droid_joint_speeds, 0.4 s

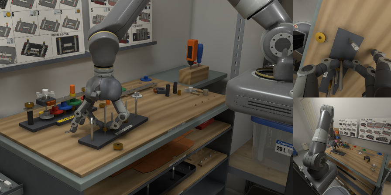R joints -16 41 25 107 -42 46 27, 493 301 929, 2 -4 -100, 94 35 0, 6, tips 0 -18 158, 30 95 177, 0 12 160, -30 95 176. Torso joints 836. Base. Camera -183 1071 1375, 53 -79 -32, -82 -57 4

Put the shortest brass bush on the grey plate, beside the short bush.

[-0.03, 0.05, -0.03, -0.01, -0.02, -0.05, 0.04, 1.00, 0.000, 0.000, 0.000, 0.000, 0.000, 0.000, 0.000, 0.000, 0.000, 0.000, 0.000, 0.000, 0.000, 0.000, 0.000, 0.000]
